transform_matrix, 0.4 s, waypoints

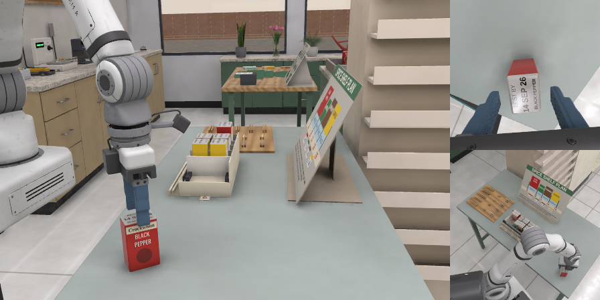R -106 -414 105, 0 0 -100, -76 -65 0, 62. Base. Camera -710 -741 418, 92 26 -30, 26 -97 -2
matrix: 0.654 -0.757 0.002 -0.106 -0.757 -0.654 -0.004 -0.414 0.004 0.001 -1.000 0.105; gripper: 0.062
base: 0.000 0.000 0.000

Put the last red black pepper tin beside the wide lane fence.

matrix: 0.654 -0.757 0.002 -0.105 -0.757 -0.654 -0.004 -0.414 0.004 0.002 -1.000 0.091
